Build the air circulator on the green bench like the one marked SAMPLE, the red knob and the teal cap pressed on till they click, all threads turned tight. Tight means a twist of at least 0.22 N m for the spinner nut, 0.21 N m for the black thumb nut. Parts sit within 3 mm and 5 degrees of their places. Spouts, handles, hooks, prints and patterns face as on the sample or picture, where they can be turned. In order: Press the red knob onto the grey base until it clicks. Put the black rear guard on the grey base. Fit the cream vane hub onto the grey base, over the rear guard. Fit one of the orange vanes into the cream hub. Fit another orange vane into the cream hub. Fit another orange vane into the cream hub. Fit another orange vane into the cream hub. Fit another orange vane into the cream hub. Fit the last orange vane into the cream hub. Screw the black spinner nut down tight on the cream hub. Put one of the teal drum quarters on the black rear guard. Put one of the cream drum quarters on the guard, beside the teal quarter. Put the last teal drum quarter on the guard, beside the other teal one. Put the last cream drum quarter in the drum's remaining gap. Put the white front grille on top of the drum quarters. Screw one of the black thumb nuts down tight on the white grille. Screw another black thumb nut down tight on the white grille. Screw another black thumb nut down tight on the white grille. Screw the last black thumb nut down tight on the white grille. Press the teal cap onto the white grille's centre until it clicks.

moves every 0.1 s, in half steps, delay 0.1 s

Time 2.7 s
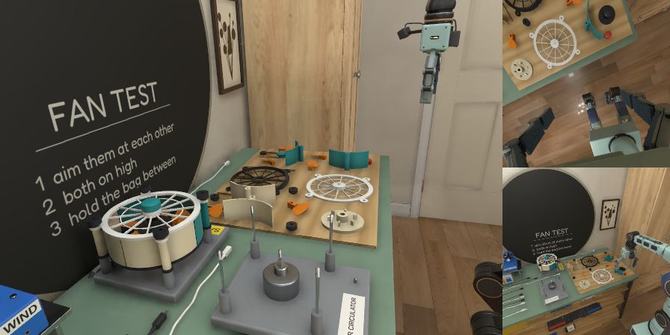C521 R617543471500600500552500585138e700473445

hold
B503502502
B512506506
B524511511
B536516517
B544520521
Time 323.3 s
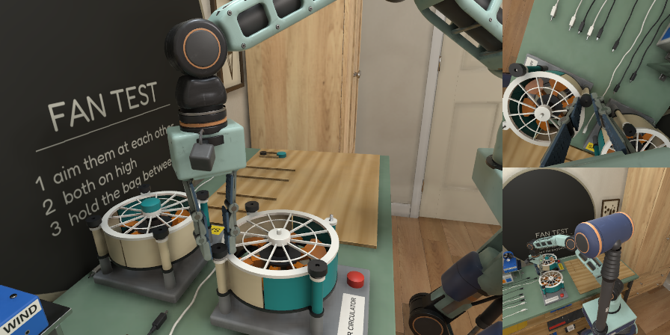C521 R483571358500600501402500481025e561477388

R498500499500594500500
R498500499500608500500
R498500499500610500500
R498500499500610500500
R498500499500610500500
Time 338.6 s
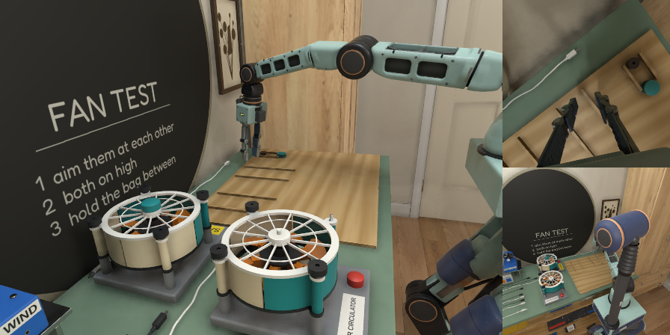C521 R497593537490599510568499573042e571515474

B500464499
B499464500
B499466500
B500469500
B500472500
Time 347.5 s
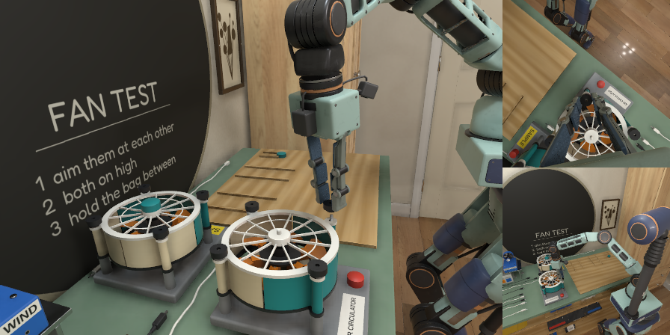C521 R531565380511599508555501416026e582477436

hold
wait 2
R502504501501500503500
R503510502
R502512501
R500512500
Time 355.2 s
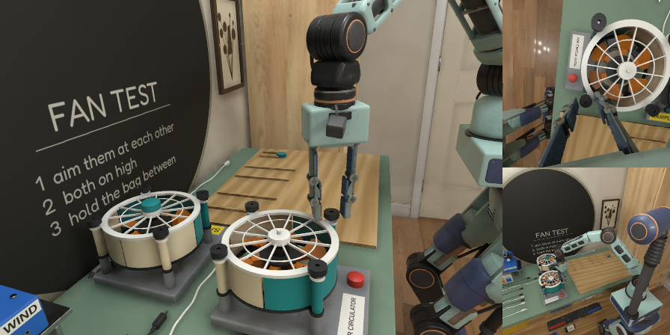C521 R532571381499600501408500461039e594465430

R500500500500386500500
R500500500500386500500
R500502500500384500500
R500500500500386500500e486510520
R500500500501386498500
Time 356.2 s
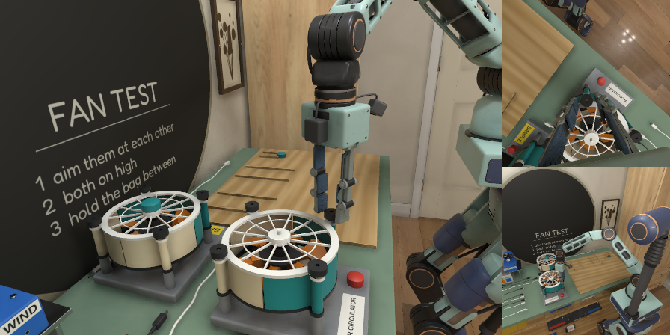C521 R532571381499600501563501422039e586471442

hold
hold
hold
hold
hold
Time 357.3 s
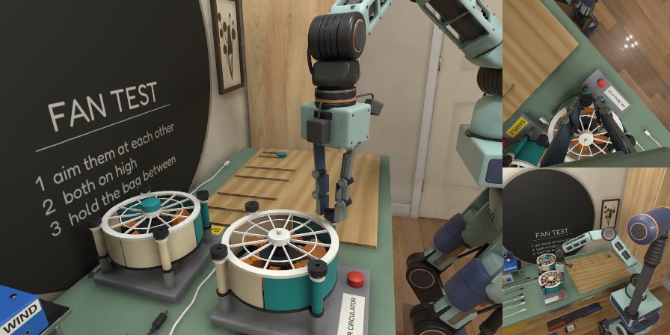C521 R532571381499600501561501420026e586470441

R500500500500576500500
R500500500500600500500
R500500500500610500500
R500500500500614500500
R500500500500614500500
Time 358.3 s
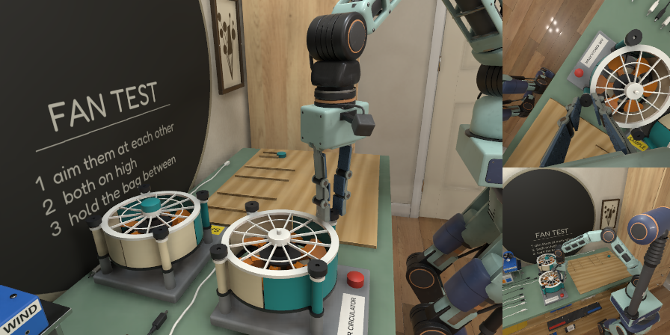C521 R532571381500600501405500469026e595465429

R501502498499614502500
R498502499499614502500
R498502499499616502500
R498502499499616502500
R498502499500614500500
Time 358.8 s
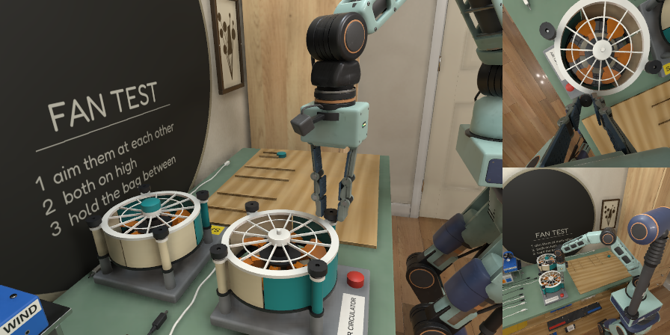C521 R532571381500600500429500570026e599464422

R498502499502616501500
R498502499502614501500e520500467
R498502499500614500500
R498502499502614501500
R498502499502614501500
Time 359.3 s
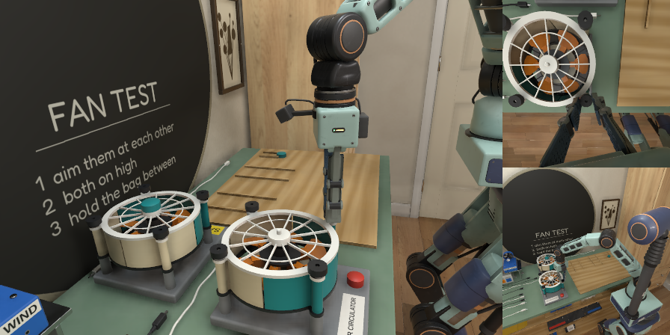C521 R532571381500600500531500595026e603464415

R498502499502614501500
R497502501502614501500
R497502501502616501500
R499502502500616500500
R499502502500616500500
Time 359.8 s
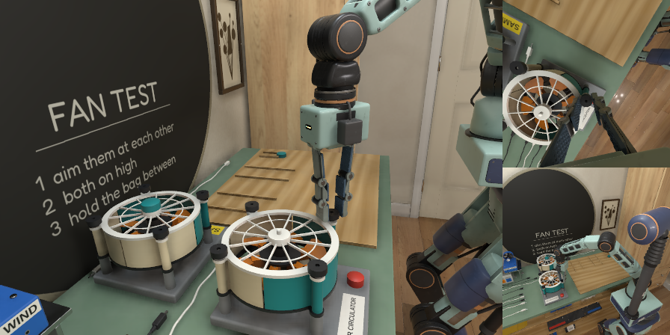C521 R532571381500600500599500515026e607465408

R499502502502614501500
R500502500502616501500
R500502500500612500500
R500502500500596500500
R500500500500574500500e511514474
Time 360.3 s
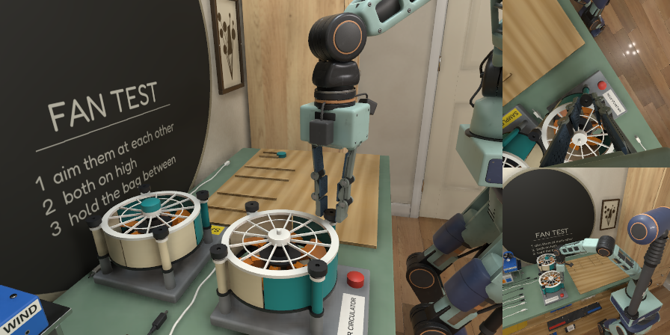C521 R532571381500600499561500421026e611468401

R500500500500540500500
R500500500501514498500
hold
R500500500500500500500
hold
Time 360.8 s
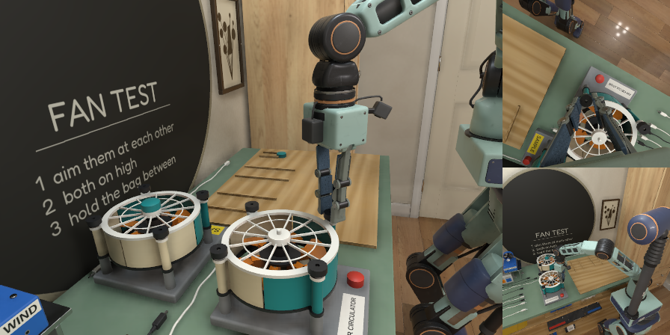C521 R532571381500600500538500408026e612469399

hold
R500500500500500500513
hold
hold
hold
R500500500500496500500
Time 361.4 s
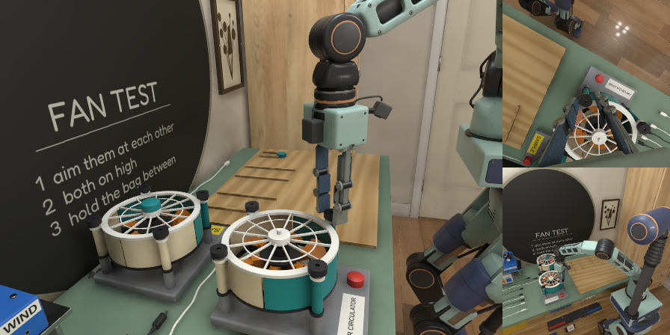C521 R532571381500600500538500408039e612469399

R500500500500480500500
R500500500500458500500
R500500500500426500500
R500500500500400500500
R500500500500390500500
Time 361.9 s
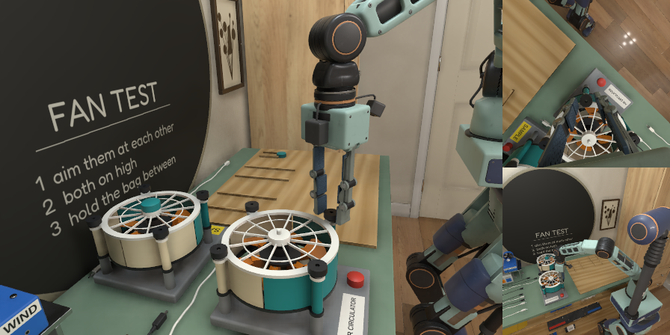C521 R532571381500600500580500441039e610468402

R499500502500386500500
R500500500500384500500
R500500500500384500500
R500500500500386500500
R500500500500386500500
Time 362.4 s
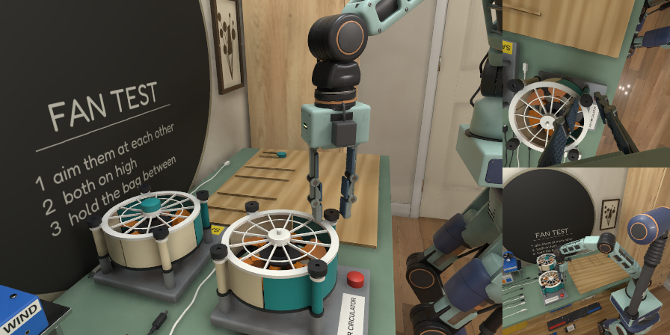C521 R532571381500600500594500534039e606465410

R500500500500384500500
R500500500500384500500
R500500500501386498500
R500500500501384498500
R500500500500384500500
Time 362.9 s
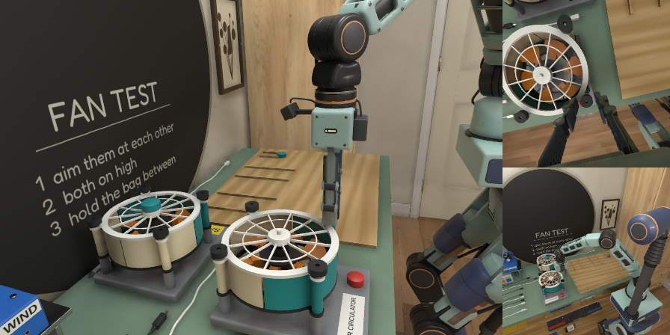C521 R532571381500600501512500599039e601464418

R500500500500386500500
R500500500500388500500e489500519
R500500500500384500500
R502500501501386498500
R499500502501386498500
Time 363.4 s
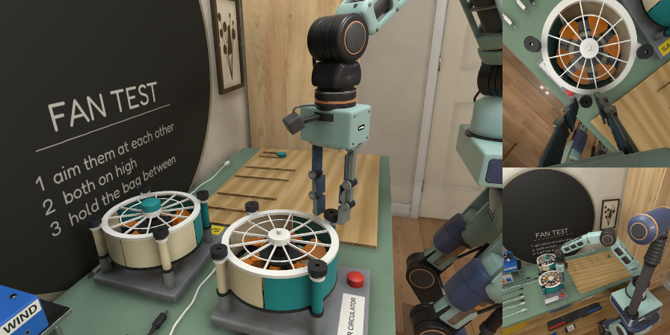C521 R532571381499600500417499556039e598464424

R498500499500384500500
R500500500500384500500
R502500501500386500500
R500500500500386500500
R500500500500384500500
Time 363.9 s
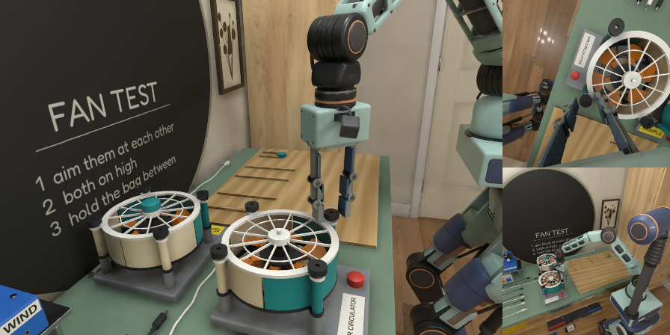C521 R532571381499600501418500442039e593466432

R500500500500386500500
R500500500501384498500
R500500500501384498500
R500502500500386500500
R500500500500388500500e488510521
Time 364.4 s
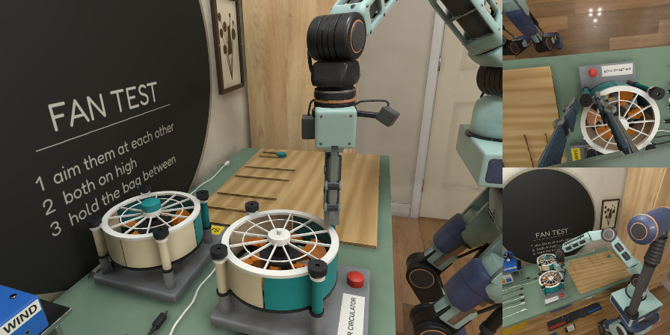C521 R532572381500600501504501400039e588469439

R500500500500406500500
R500500500498430499461
R500500500498462499500
R500500500500488500500
hold
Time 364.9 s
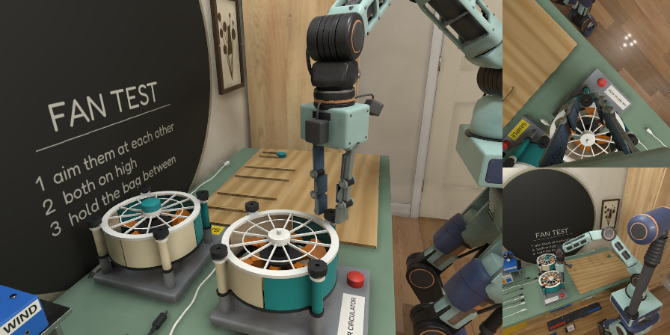C521 R532572381500600500564500424027e586471442

hold
hold
hold
hold
R500500500500520500500
R500500500500542500500
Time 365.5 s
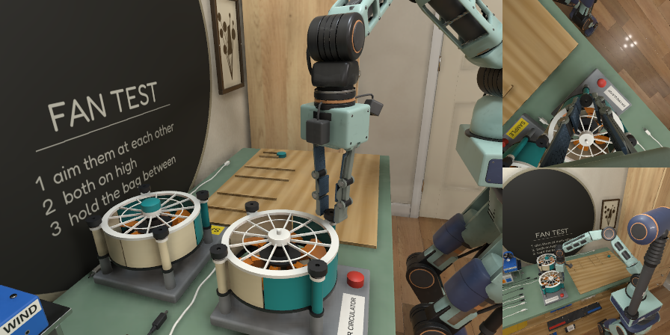C521 R532572381500600500563500422027e586471441

R500500500500570500500
R500500500500594500500
R500500500500606500500
R500502500500608500500
R500502500500610500500
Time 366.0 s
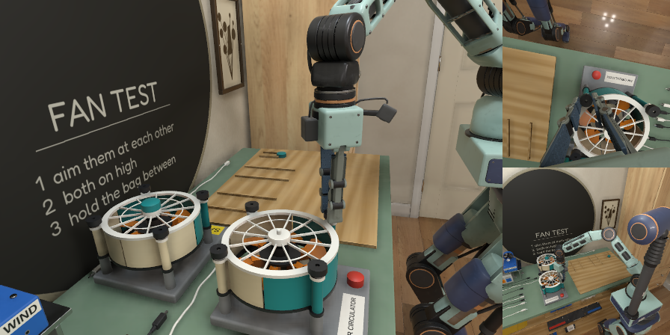C521 R532571381500600500488500401027e590467436

R500502500500610500500
R501502498500610500500
R501502498500608500500
R501502498500610500500
R501502498500612500500
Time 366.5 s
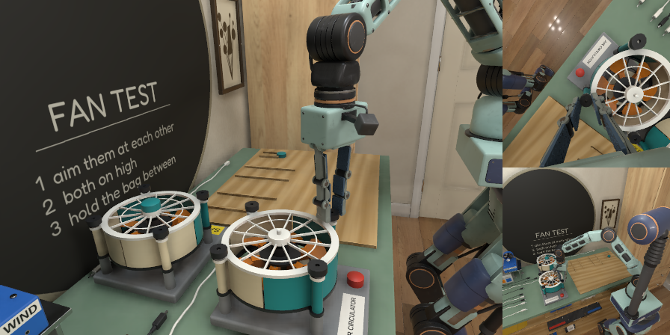C521 R532571381500600500404500471027e595465430

R499502497500610500500
R499502497500608500500
R499502497500608500500
R499502497500612500500
R498502499500612500500
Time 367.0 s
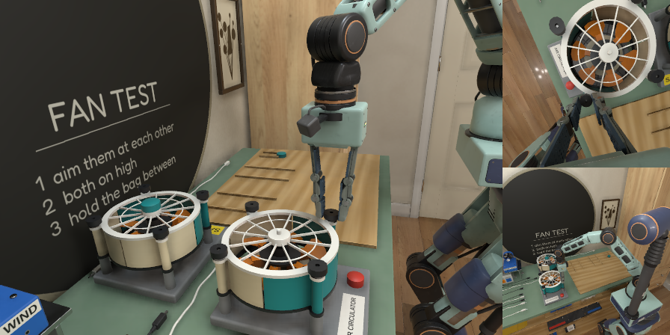C521 R532571381500600500428500569027e599464423

R498502499500608500500
R498502499500610500500
R498502499500610500500
R498502499500608500500e516502470
R498502499500610500500
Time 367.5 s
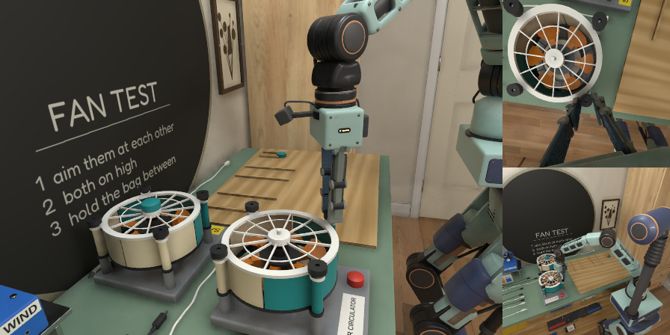C521 R532571381500600500524500597027e603464416

R498502499500610500500
R498502499500610500500
R498502499502610501500
R497502501502612501500
R499502502500612500500
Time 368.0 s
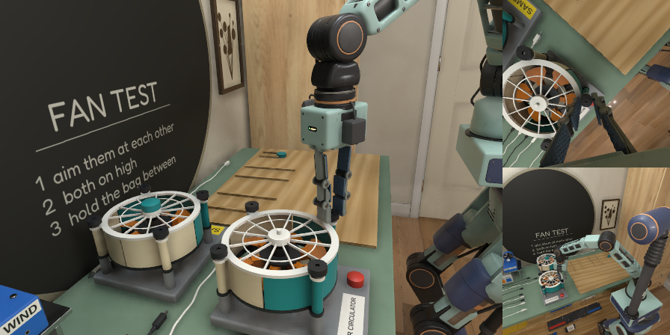C521 R532571381500600500596500527027e606465409

R499502502500610500500
R500502500502610501500
R500502500502610501500
R500502500500608500500
R500502500500602500500
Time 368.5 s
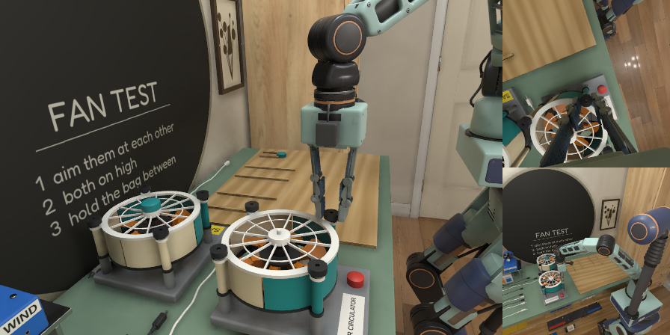C521 R532571381500600499579500438027e610468402

R500502500500582500500
R500502500500554500500
R500502500500528500500
hold
hold
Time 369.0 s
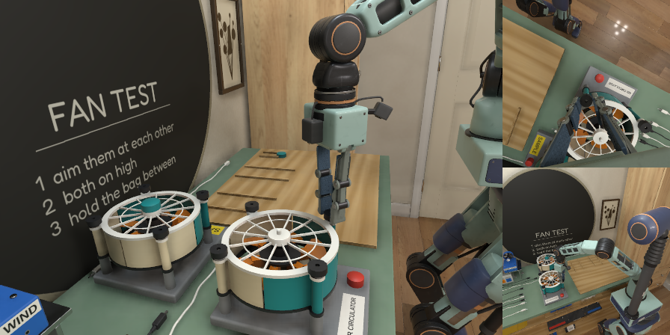C521 R532571381500600499534499406027e611469399

R500502500500500500512
hold
hold
hold
R500498500500496500500
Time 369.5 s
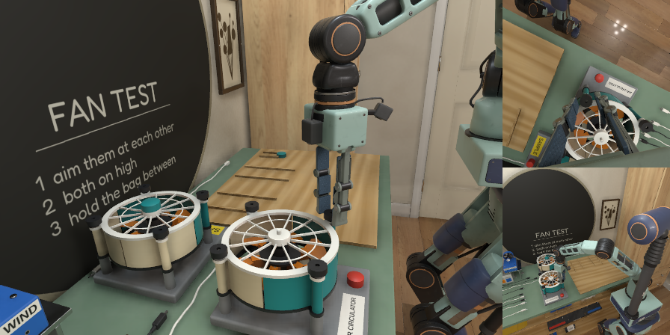C521 R532572381500600499534499406039e611469399

R500498500500482500500
R500500500500462500500e499500502
R500500500500432500500
R500500500500406500500
R499500502500394500500
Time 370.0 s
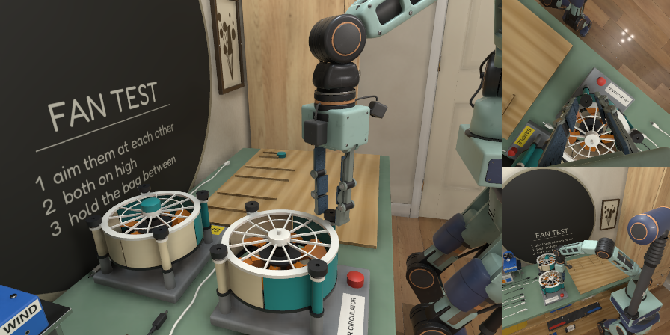C521 R532572381500600500568500427039e610468402

R500500500500390500500
R500500500500390500500
R500498500500390500500
R500500500500392500500
R500500500500388500500
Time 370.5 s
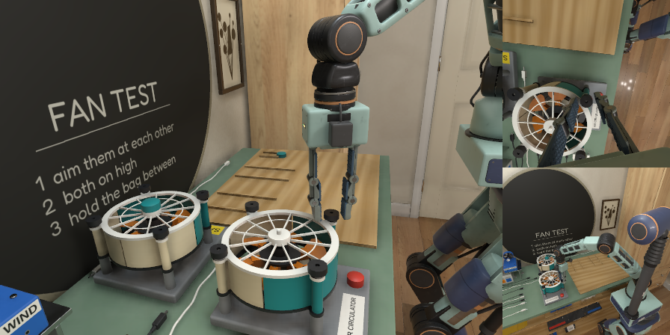C521 R532572381500600500595500532039e606465409

R500500500500388500500
R500500500500392500500
R500500500500392500500
R500500500500388500500
R500500500500388500500
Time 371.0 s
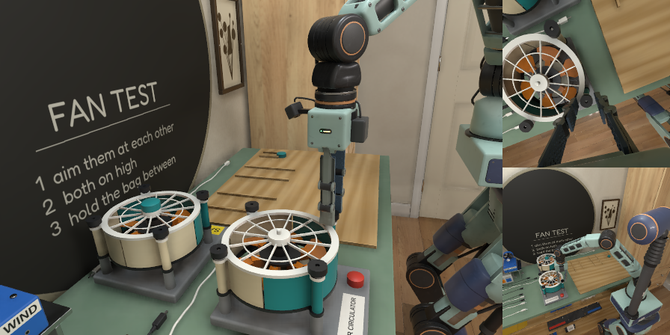C521 R532572381499600500529500596039e602464417

R500500500501390498500
R500500500501390498500
R500500500500390500500e489502519
R500500500498392499500
R501500498500390500500
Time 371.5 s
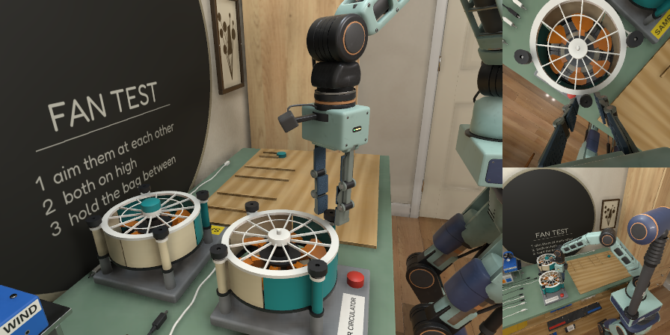C521 R532572381499600500431499572039e599464423

R499500502500390500500
R500500500500390500500
R500500500500390500500
R500502500500392500500
R500502500500392500500
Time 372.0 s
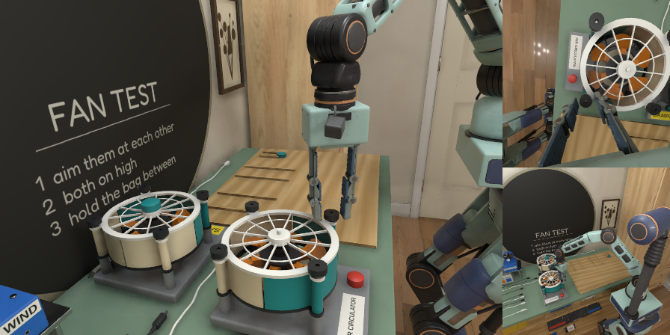C521 R532572381499600500403500476039e594465430

R500500500500388500500
R500500500500390500500
R500500500500390500500
R500500500500392500500
R500500500500390500500e486508520
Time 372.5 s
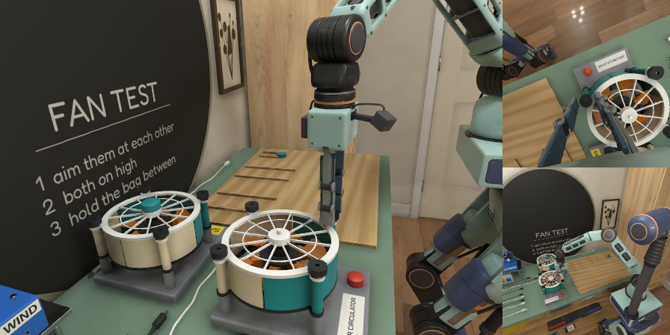C521 R532572381500600500483500401039e590468437

R500500500500390500500
R500500500500394500500
R500500500500420500500
R500500500500446500461
R500500500500472500500
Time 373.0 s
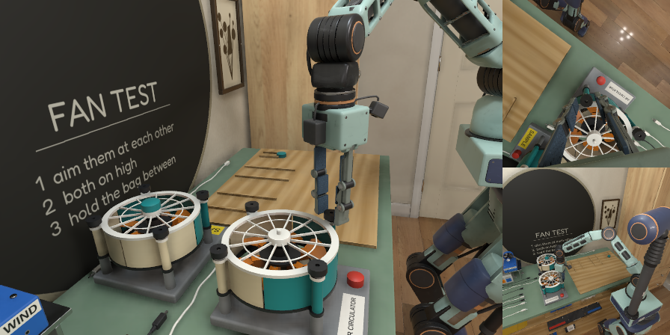C521 R532572381500600501559501419039e586471442

hold
hold
hold
hold
hold
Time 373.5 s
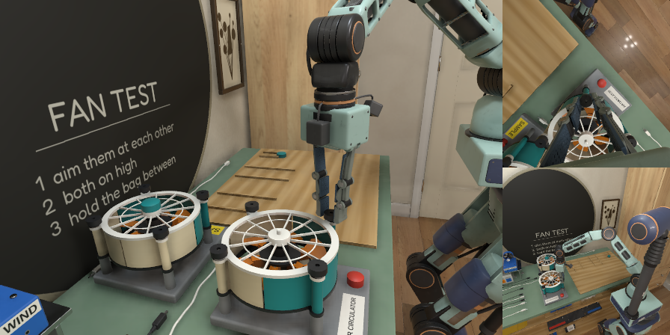C521 R532572381500600501565500424025e586471442

hold
R500500500500518500500
R500500500500540500500
R500500500500570500500
R500500500500594500500
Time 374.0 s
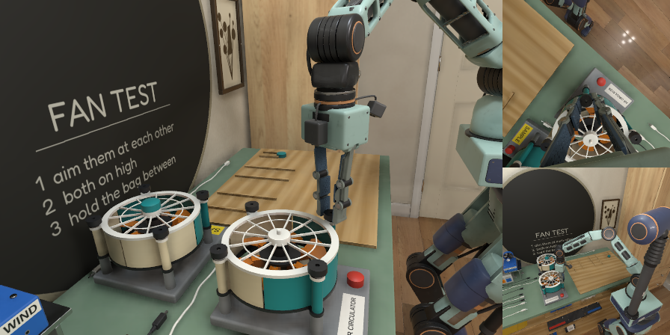C521 R532572381500600500547500412025e587470440

R500500500500606500500
R500500500500610500500
R500500500500610500500
R500500500500610500500
R500500500500610500500
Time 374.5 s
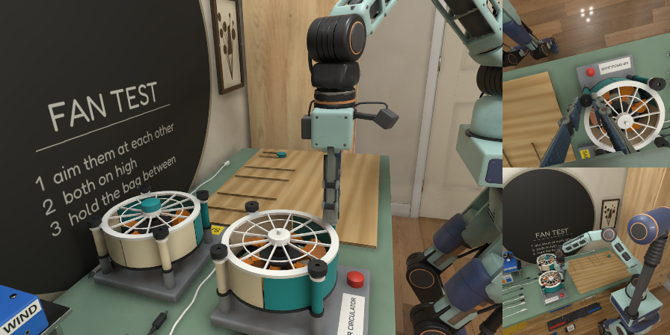C521 R532572381500600500440500420025e592466434

R500500500500608500500
R501500498500610500500
R501500498500612500500
R501500498500612500500
R498500499500610500500
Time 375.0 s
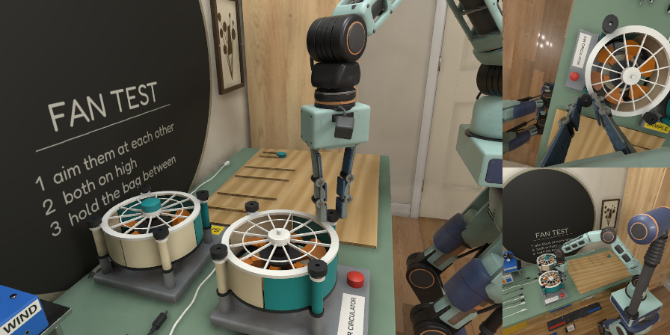C521 R532572381500600500400500502025e596464427

R498500499500608500500
R499500497500610500500
R499500497500610500500
R498500499500610500500
R498500499500610500500
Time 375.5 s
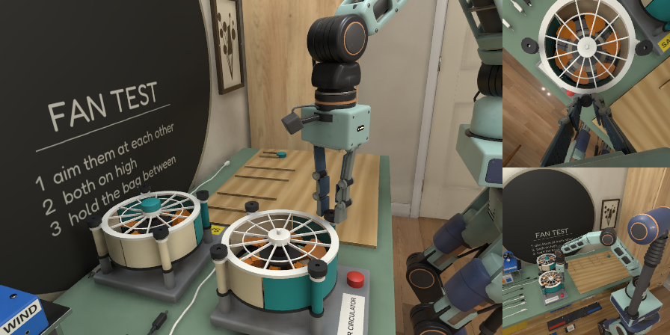C521 R532572381500600500461500592025e600464420

R498500499500610500500
R498500499500610500500e517502468
R498500499500610500500
R498500499500610500500
R498500499500610500500
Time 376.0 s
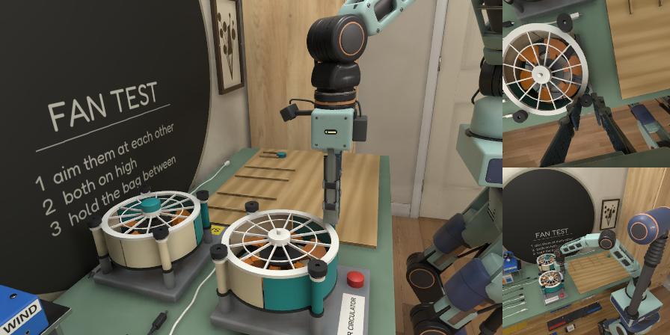C521 R532572381500600500561500579025e604465413

R498500499499610502500
R498500499501610503500
R498500499502610501500
R500500500500608500500
R500500500500608500500
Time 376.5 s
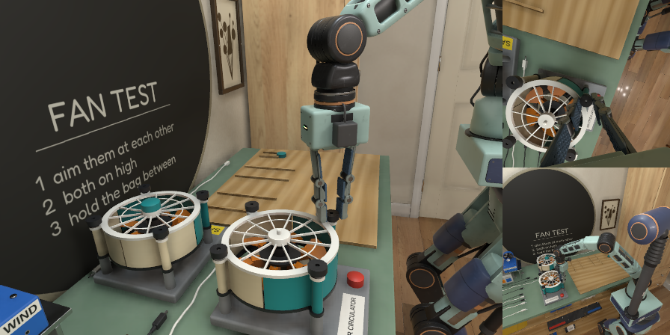C521 R532572381500600499599500487025e607466406

R500500500502610501500
R500500500502612501500
R500500500500608500500
R500500500500584500500
R502500501500560500500
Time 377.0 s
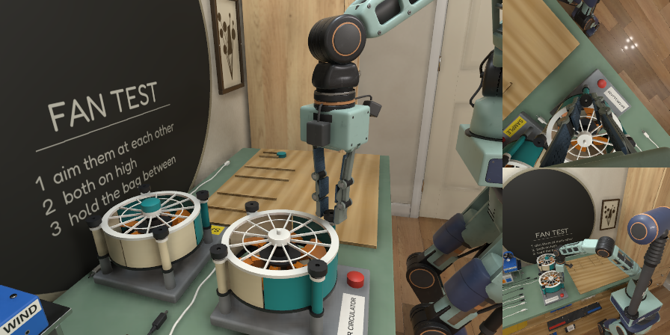C521 R532572381500600499553499415026e611469400

R502500501500534500500
hold
hold
R500500500500502500512
hold
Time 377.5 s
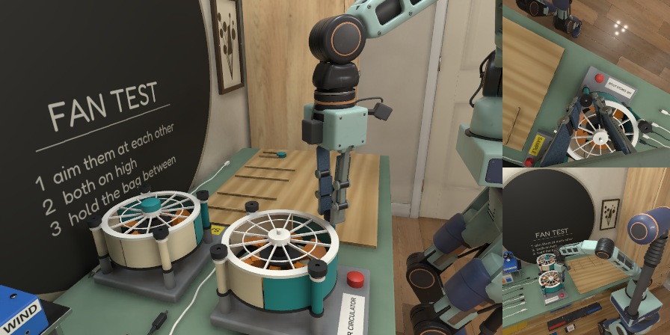C521 R532572381500600499536499407027e611469399

hold
hold
R500498500
R500486500
R501472503502500501512
